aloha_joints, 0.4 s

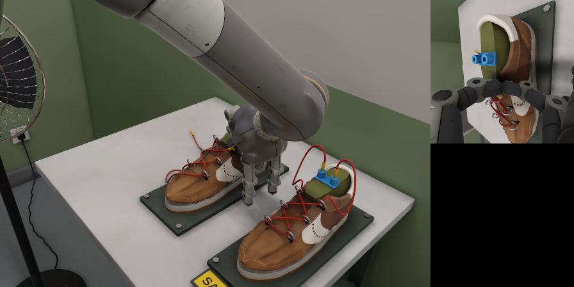R joints 37 37 -1 94 37 70 29, 662 -216 111, 49 52 -70, -31 -65 -69, 0, tips 0 -12 157, 30 112 167, 0 9 160, -30 112 167. Torso joints 684. Camera 36 -491 551, 74 40 -54, 48 -87 3
[0.647, 0.651, -0.013, 1.634, 0.643, 1.218, 0.504, 0.00, 0.000, -0.012, 0.157, 0.030, 0.112, 0.167, 0.000, 0.009, 0.160, -0.030, 0.112, 0.167, 0.684]

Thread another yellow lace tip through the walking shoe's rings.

[0.529, 0.532, -0.068, 1.743, 0.711, 0.907, 0.575, 0.00, 0.000, -0.003, 0.152, 0.030, 0.099, 0.175, 0.000, -0.005, 0.152, -0.030, 0.099, 0.175, 0.684]
